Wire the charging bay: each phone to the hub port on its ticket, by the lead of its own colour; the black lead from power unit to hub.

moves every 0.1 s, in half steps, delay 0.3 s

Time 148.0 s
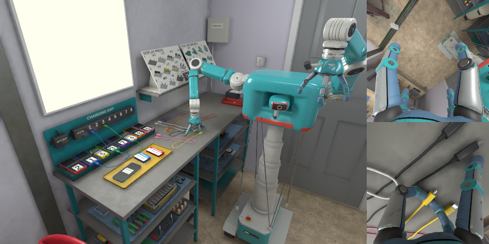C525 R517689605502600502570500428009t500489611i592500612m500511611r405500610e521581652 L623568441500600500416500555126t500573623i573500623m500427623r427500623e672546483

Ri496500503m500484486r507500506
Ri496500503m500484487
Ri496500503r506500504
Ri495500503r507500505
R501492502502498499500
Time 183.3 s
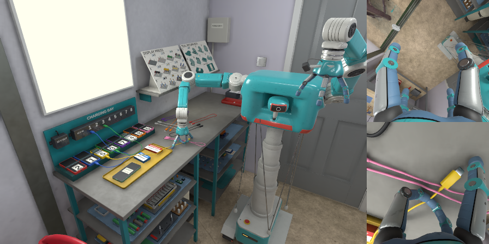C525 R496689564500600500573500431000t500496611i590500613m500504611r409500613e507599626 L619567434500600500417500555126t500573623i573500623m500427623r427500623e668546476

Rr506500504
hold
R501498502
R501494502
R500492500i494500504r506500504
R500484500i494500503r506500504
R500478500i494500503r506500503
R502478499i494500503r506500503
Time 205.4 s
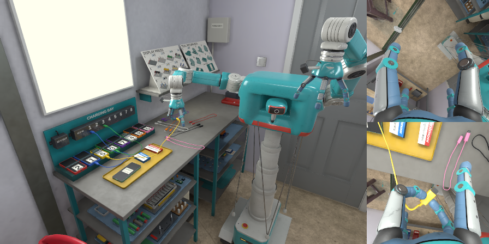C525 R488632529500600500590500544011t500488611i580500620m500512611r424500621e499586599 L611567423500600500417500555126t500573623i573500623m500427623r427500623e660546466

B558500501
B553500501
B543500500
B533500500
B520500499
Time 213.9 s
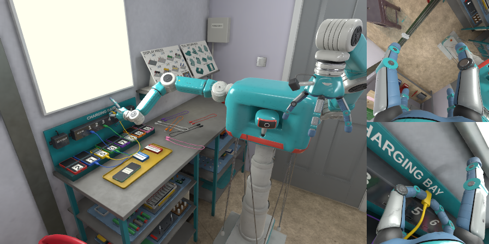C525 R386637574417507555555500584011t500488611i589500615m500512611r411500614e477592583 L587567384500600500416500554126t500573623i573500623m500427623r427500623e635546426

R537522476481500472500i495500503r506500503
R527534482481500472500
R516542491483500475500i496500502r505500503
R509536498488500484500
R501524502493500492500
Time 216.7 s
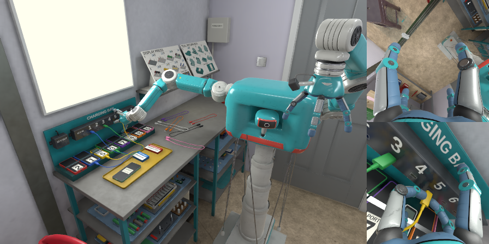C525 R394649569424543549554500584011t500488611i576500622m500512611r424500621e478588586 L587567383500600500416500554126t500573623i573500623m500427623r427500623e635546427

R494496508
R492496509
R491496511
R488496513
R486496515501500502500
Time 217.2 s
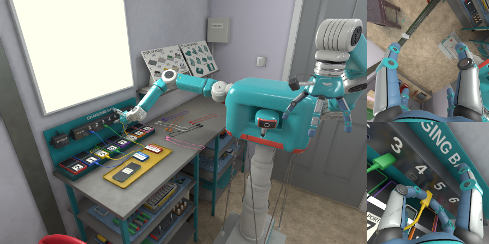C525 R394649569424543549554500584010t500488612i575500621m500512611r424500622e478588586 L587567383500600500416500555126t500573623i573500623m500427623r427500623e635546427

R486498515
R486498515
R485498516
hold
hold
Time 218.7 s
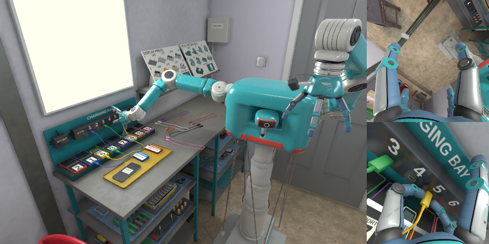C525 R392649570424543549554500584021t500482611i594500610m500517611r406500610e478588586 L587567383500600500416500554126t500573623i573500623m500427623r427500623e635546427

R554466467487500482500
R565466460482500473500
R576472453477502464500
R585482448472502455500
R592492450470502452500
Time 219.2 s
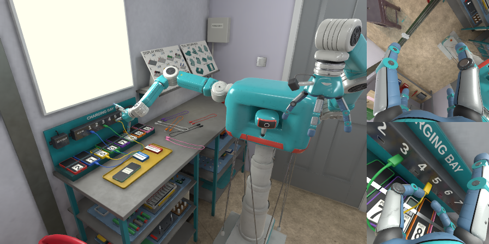C525 R401643564427551546554500584021t500483611i596500608m500518611r404500608e481583589 L587567384500600500416500554126t500573623i573500623m500427623r427500623e635546427

R598502458469504455500
R604518471473508463500
R606532483477510467500
R608540494480510470500
R612544499479512473500
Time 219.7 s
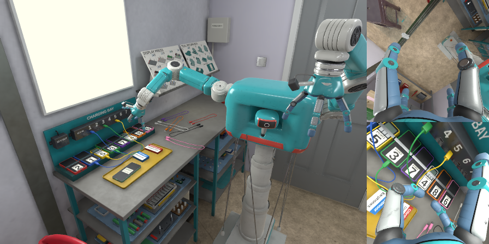C525 R426641550455584530555500583021t500483611i596500608m500517611r404500608e486575594 L587567383500600500416500554126t500573623i573500623m500427623r427500623e635546427

R612544499481512474500e523492527
R609544498480512477500e522492523
R601542498480510477500e521488519
R595540500482508479500e517490514
R574532500487508485500
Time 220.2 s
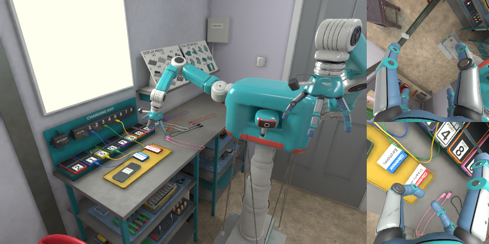C525 R457653547483597515563500577021t500483611i596500608m500517611r404500608e492571600 L587567384500600500416500554126t500573623i573500623m500427623r427500623e635546427

R548522501491506489500
R524510500
hold
hold
hold
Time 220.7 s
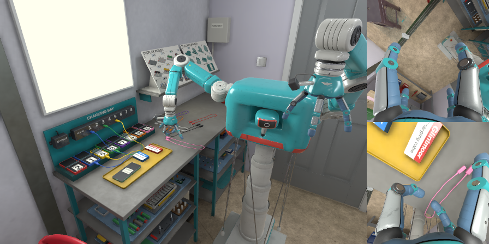C525 R479663547499600501569500572021t500483611i596500608m500517611r404500608e496569604 L587567384500600500416500555126t500573623i573500623m500427623r427500623e635546426

hold
B499500500
B490500500
R501498502 B476500501
B464500500
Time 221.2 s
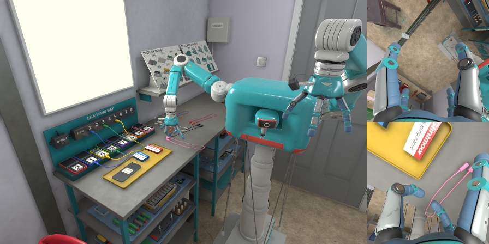C525 R480663547500600501569500572021t500483611i596500608m500517611r404500608e496568604 L587567384500600500416500555126t500573623i573500623m500427623r427500623e635546427

B461500499
B467500499
B482500499
hold
hold
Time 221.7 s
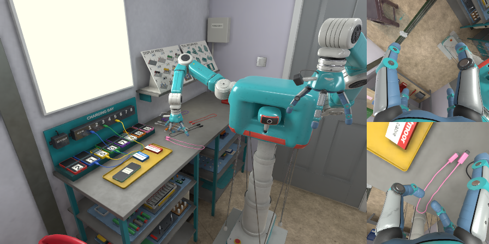C525 R488663559500600500569500572021t500483611i596500608m500517611r404500608e503568615 L595567396500600500416500554126t500573623i573500623m500427623r427500623e643546438

hold
hold
hold
hold
hold
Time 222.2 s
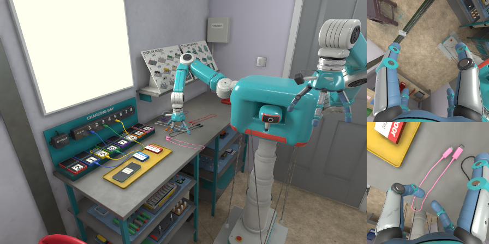C525 R490663561500600501569500572021t500483611i596500608m500517611r404500608e506569619 L597568399500600501416500554126t500573623i573500623m500427623r427500623e646546442

hold
hold
R483510514t500494500m500506500
R463524527t500486501m500514501
R441538542t500484505m500522509
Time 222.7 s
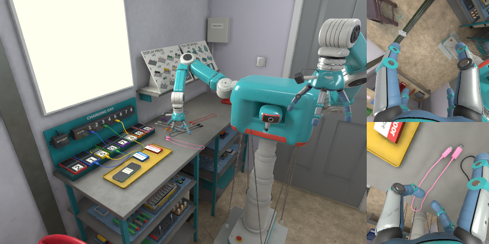C525 R490663562500600501569500572021t500483611i596500608m500517611r404500608e506568619 L597568399500600500416500554126t500573623i573500623m500427623r427500623e646546442

R430544550t500479512m500522512
R438538545m500516509
R455528533498500501500
R476514518t500497501
R494502505
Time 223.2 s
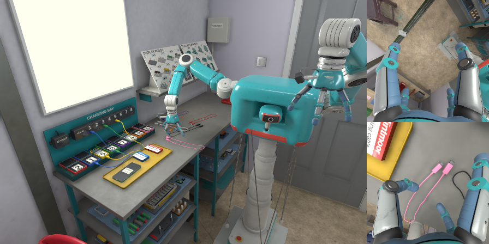C525 R478671570500600501569500572058t500465617i596500608m500537619r404500608e504570618 L597567399500600500416500554126t500573623i573500623m500427623r427500623e646546442

R500496500500500500500
hold
hold
R501498502
hold
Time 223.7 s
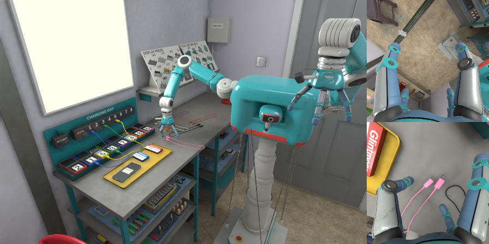C525 R472675574500600500569500572075t500456623i596500608m500545623r404500608e502571617 L597567399500600500416500554126t500573623i573500623m500427623r427500623e646546442

hold
hold
R494508490497500503500
R486520478492500507500
R484528472491500508500
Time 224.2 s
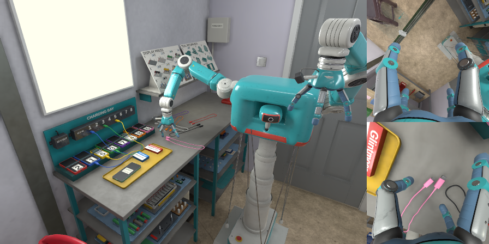C525 R472675574500600500569500572075t500456623i596500608m500545623r404500608e502571617 L597567399500600500416500554126t500573623i573500623m500427623r427500623e646546442

R485530473492500507500
R491526487497502505500
R497520500
R502514509498500501500
R504506517
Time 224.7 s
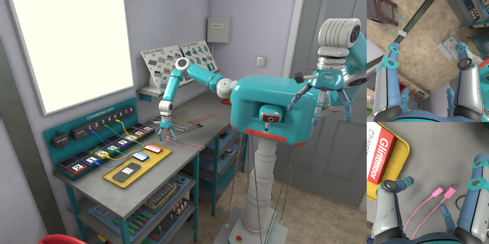C525 R469681568495600494569507572075t500456623i596500608m500545623r404500608e498575614 L597567399500600500416500554126t500573623i573500623m500427623r427500623e646546442

R504500520
R504498517
R503498510
hold
hold
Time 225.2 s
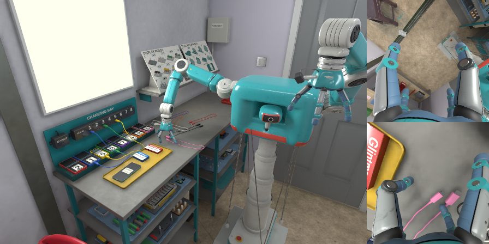C525 R469685571494600494569509571075t500456623i596500608m500545623r404500608e498576613 L597567399500600500416500554126t500573623i573500623m500427623r427500623e646546442

hold
R501500502502500499500t500504498m500496498
R503502503506500498500t500509493m500488490
R504502505507500496500t500512490m500486489
R505502506507500496500t500512491m500488491
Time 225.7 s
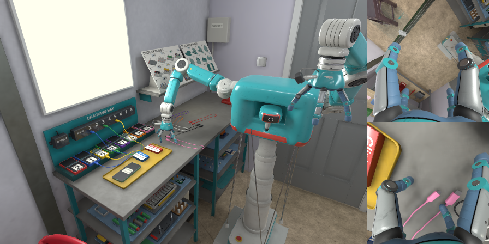C525 R469685572494600494569509571075t500456623i596500608m500545623r404500608e498576614 L597567399500600500416500554126t500573623i573500623m500427623r427500623e646546442

R505502506507500496500t500509494m500489496
R505502506506500498500m500490499
R504502505503500497500t500503499m500494499
R504502502t500503500m500494500
R503502503t500505500m500495500
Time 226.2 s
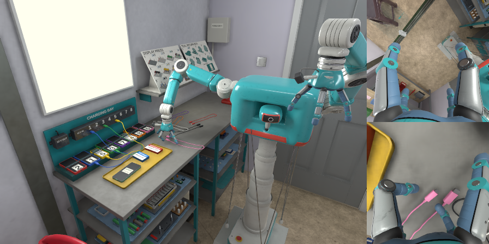C525 R470686573497600500570502572043t500471612i596500608m500528612r404500608e497577613 L597567399500600500416500554126t500573623i573500623m500427623r427500623e646546442

R503502503t500507500
R501502502t500505500
R501502502t500504500
Rt500500499i500500501m500497498
R503498503t500503497i497500503m500492495r502500502
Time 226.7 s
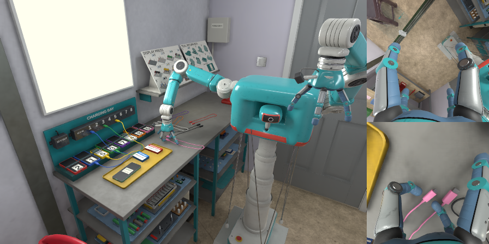C525 R471687574498600501570500572027t500478611i596500608m500519611r404500608e496578612 L597567399500600500416500554126t500573623i573500623m500427623r427500623e646546442

R503498503t500501500i499500500m500501500r501500500
hold
R501500502i503500497r499500499
Ri503500497m500502501r497500497
R501500502r497500497
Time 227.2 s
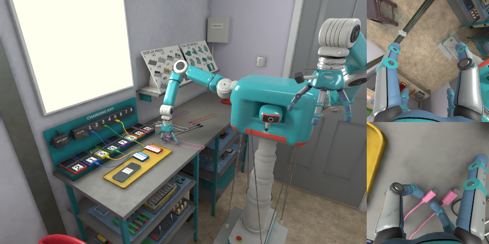C525 R471688574498600501570500572018t500483610i594500610m500514609r405500610e496578612 L597567399500600500416500554126t500573623i573500623m500427623r427500623e646546442

R501500502r497500497
R501502502r498500498
R501504502r498500498
Rr497500497
Rr497500497
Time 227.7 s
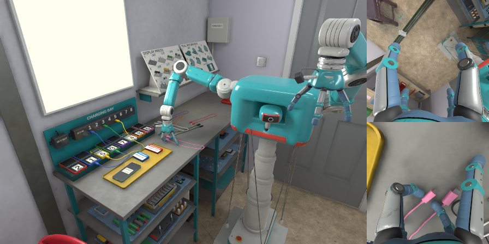C525 R471688574498600501570500572022t500482611i593500611m500518611r407500611e496578612 L597567399500600500416500554126t500573623i573500623m500427623r427500623e646546442

hold
Rr496500496
hold
Rr496500496
Rr496500496
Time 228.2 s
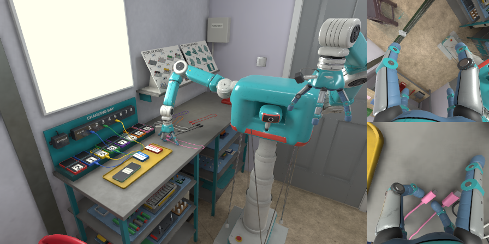C525 R471689574499600501570500572022t500482611i593500611m500518611r406500611e496579612 L597567399500600500416500554126t500573623i573500623m500427623r427500623e646546442

R501502502m500500501r496500495
hold
Rr496500495
R498500501m500501501r496500495
Rt500500501r496500495
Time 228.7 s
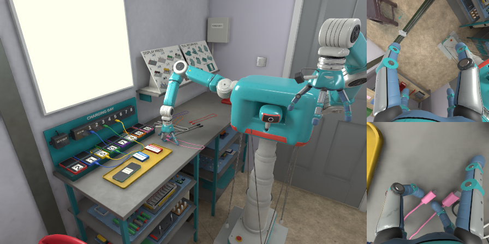C525 R471689574498600501570500572022t500482611i593500611m500518611r405500610e496579612 L597567399500600500416500554126t500573623i573500623m500427623r427500623e646546442

Rr497500497
R501498502t500503501m500497501r499500499
Rt500504500m500495500
R500500500t500505500
Rt500505500m500495500r499500499
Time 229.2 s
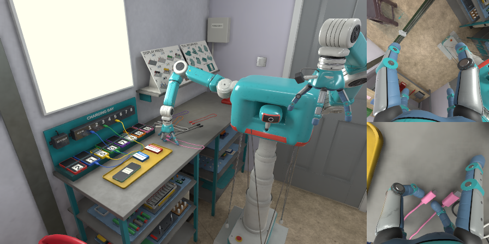C525 R471689574498600501570500572021t500483611i593500611m500518611r404500609e496579612 L597567399500600500416500554126t500573623i573500623m500427623r427500623e646546442

Rt500504500m500495500
Rt500504500m500495500
Rt500504497i502500498m500493496r500500499
Rt500509493i499500500m500486490r502500502
Rt500513490i497500502m500481484r505500504
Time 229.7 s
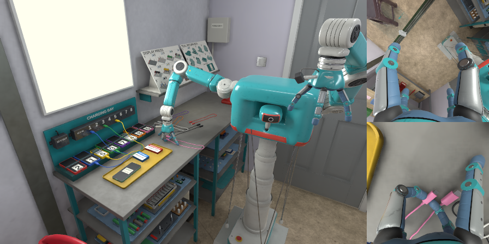C525 R471689574498600501570500572010t500489611i593500611m500512611r405500610e496579612 L597567399500600500416500554126t500573623i573500623m500427623r427500623e646546442

Rt500511492i496500503m500483487r506500505
Rt500511491i497500502m500482486r507500505
Rt500512491i497500502r506500505
Ri497500502m500482485
hold
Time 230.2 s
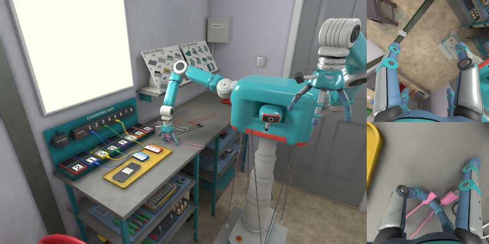C525 R471689574498600501570500572007t500491611i589500614m500511611r406500611e496579612 L597567399500600500416500554126t500573623i573500623m500427623r427500623e646546442

R501500502i497500502m500481485r507500505
R501492502
R498478501
R497458500503498503500r506500504
R497442500505496503500r506500504
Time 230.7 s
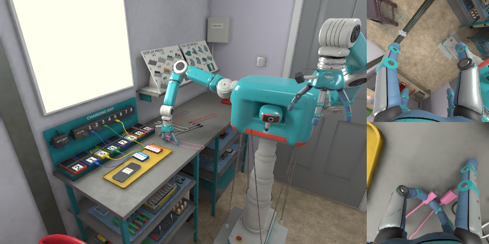C525 R471688574498600501570500572007t500491611i587500616m500511611r408500612e496578612 L597567399500600500416500554126t500573623i573500623m500427623r427500623e646546442

R491438502513494510500
R480444504523488520500r505500503
R465460512530482529500
R454478521534480534500
R454494523529482531500
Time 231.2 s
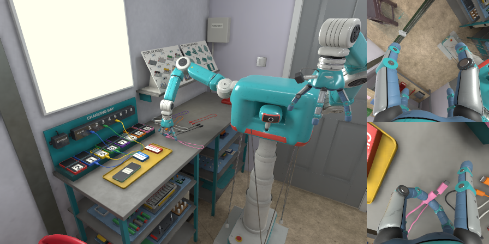C525 R470677575494600507568499574007t500491611i582500620m500511611r417500618e500573615 L597567399500600500416500554126t500573623i573500623m500427623r427500623e646546442

R457502527521486521500
R467504523510492512500
R479504515504498505500
R491502508501500502500
hold
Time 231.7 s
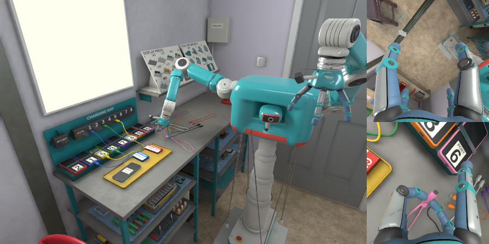C525 R458672580466590528556495583007t500491611i582500620m500511611r420500620e498575613 L597567399500600500416500554126t500573623i573500623m500427623r427500623e646546442

hold
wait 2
Ri505500497r494500496
Rr492500495
Rr492500494
Ri504500497r492500494
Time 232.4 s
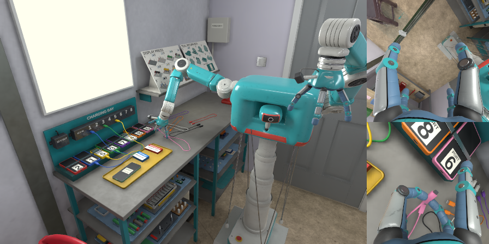C525 R455673582464588530555494583007t500491611i582500620m500511611r420500620e498576613 L597567399500600500416500554126t500573623i573500623m500427623r427500623e646546442

Ri504500497r493500494
Ri504500497r491500493
Rr492500493
hold
hold
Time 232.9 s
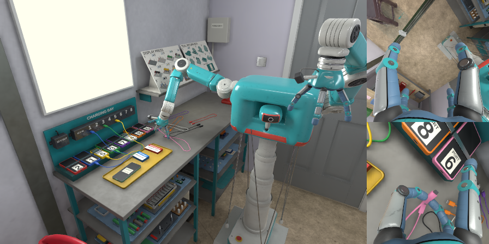C525 R455673582464588530555494583007t500491611i586500617m500511611r409500613e498575613 L597567399500600500416500554126t500573623i573500623m500427623r427500623e646546442

R490508506495500491500
R479520513487500482500
R472528519483502475500
R469526522482502473500
R470516518486502483500
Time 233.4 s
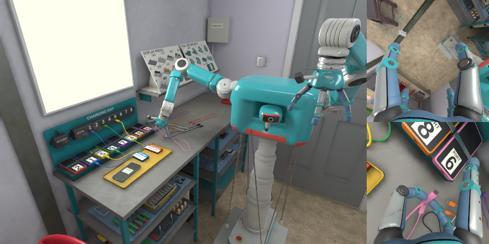C525 R454674582466590528555494583007t500491611i588500615m500511611r402500606e498576613 L597567399500600500416500554126t500573623i573500623m500427623r427500623e646546442

R479506513
R491500508499498498500
hold
R500496500500500500500
hold
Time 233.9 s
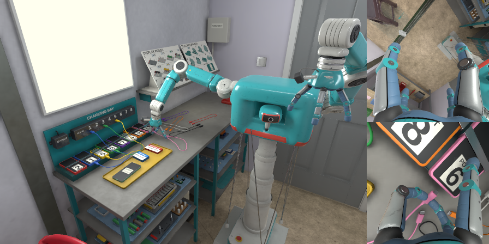C525 R447680587483597517555495583007t500491611i588500615m500511611r402500606e496578611 L597567399500600500416500554126t500573623i573500623m500427623r427500623e646546442

hold
R501498502
hold
hold
hold
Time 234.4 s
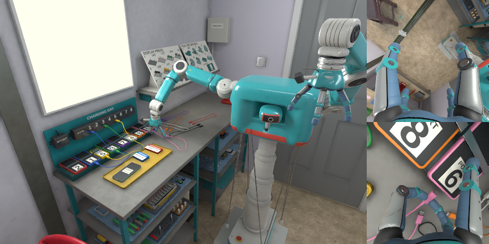C525 R446680587483597517555495584007t500491611i588500615m500511611r402500606e496578611 L597567399500600500416500554126t500573623i573500623m500427623r427500623e646546442

hold
R503498503
hold
hold
hold
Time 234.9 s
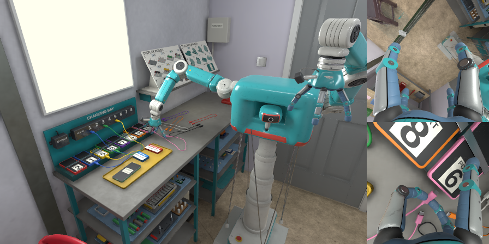C525 R447680587483597517555495584007t500491611i588500615m500511611r402500606e496578611 L597567399500600500416500554126t500573623i573500623m500427623r427500623e646546442

R498498504
R495498507
R494498508
R494496508
R494494505503500503500
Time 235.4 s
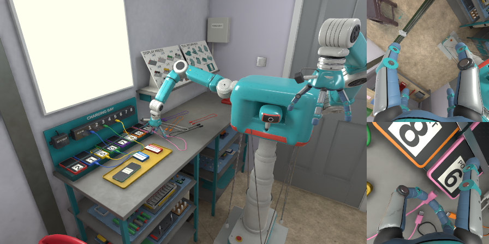C525 R447680587483597517555495584007t500491611i588500615m500511611r402500606e496578611 L597567399500600500416500554126t500573623i573500623m500427623r427500623e646546442

R495492504504500507500
hold
hold
hold
Rt500510492i507500494m500485488r503500503
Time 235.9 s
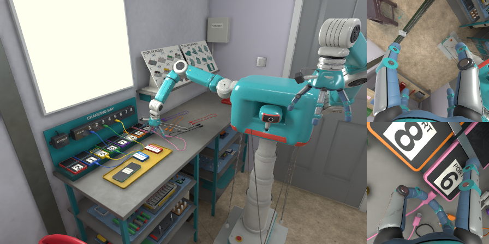C525 R445680588481596518555495584007t500491611i588500615m500511611r402500606e496578611 L597567399500600500416500554126t500573623i573500623m500427623r427500623e646546442

Rt500519482i504500496m500473472r505500504
Rt500524472i501500499m500468456r506500505
Ri497500502r505500504
Rt500524472i497500502r505500504
Ri498500501r505500504
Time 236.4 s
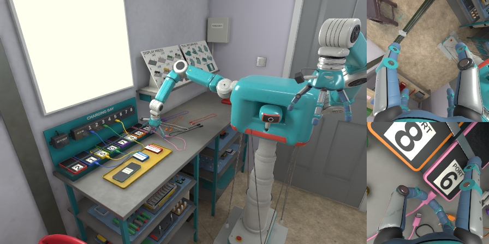C525 R445680588480596519555495584007t500491611i590500614m500511611r404500608e496578612 L597567399500600500416500554126t500573623i573500623m500427623r427500623e646546442

R497494505501500502500r505500504
R495492507i501500499m500467456r506500504
R494490508503500503500
R489490509t500524471r506500504
R486490512503500503500t500525471m500467455r506500503
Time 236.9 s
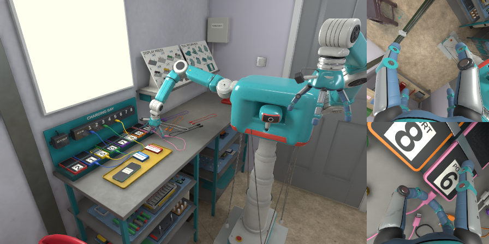C525 R445680588480596519555495584006t500491611i582500619m500511612r411500614e496578612 L597567399500600500416500554126t500573623i573500623m500427623r427500623e646546442

R486490515502500506500
R483490517m500467454r505500503
R483490517504502505500
R483490517504502505500
R482490518t500525470r505500502
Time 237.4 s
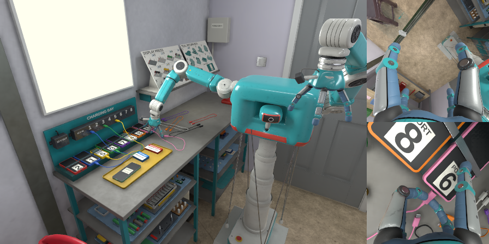C525 R444680589479596520554495584006t500492612i581500620m500511612r418500618e496578611 L597568399500600500416500554126t500573623i573500623m500427623r427500623e646546442

R482490518502500506500
hold
hold
R488494513t500525471r501500501
R491494511501500502500t500518479m500471467r496500499
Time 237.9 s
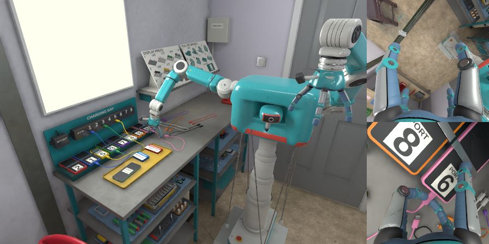C525 R444679589478595520554495584006t500492612i581500620m500511612r423500621e496578611 L597568399500600500416500554126t500573623i573500623m500427623r427500623e646546442

R495496507500500500500t500504492i508500494m500488488r487500493
R498496504t500492499i513500491m500505498r487500492
R498494501500500500500t500491500m500508499r486500490
R502488499499500498500t500491501m500509500r489500492
R508480493493500495500t500495501i504500497m500506501r493500495
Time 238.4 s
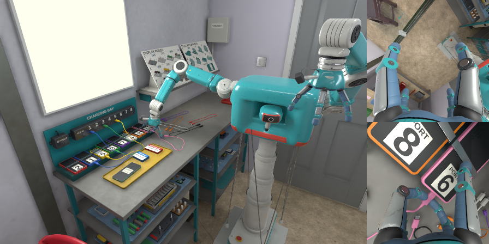C525 R444679589478595520554495584006t500491611i581500620m500511612r419500619e496578611 L597567399500600500416500554126t500573623i573500623m500427623r427500623e646546442

R515472490488500489500t500499500i503500497m500502500
R529468485482500479500t500501500i503500497
R545466482477502473500i503500497m500499500
R565476484478502477500
R582488488483500483500i505500495
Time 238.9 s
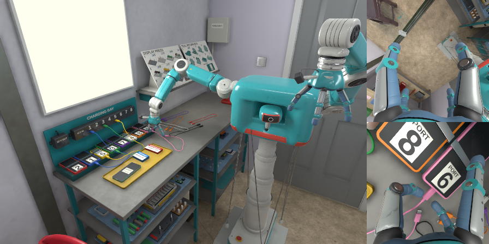C525 R445676588482597516554496584024t500481611i593500612m500519611r404500609e498576613 L597567399500600500416500554126t500573623i573500623m500427623r427500623e646546442

R593498494e531476524
R595506497497500497500i503500497
R591512496i503500497
R584516494
R575520489
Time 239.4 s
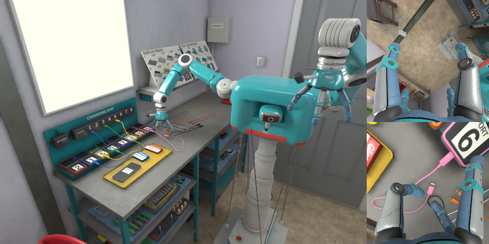C525 R464671584499600501555500584022t500482611i593500611m500518611r404500609e505569618 L597567399500600500416500554126t500573623i573500623m500427623r427500623e646546442

R563522488
R549520490
R533514493
R516506497
R506500500
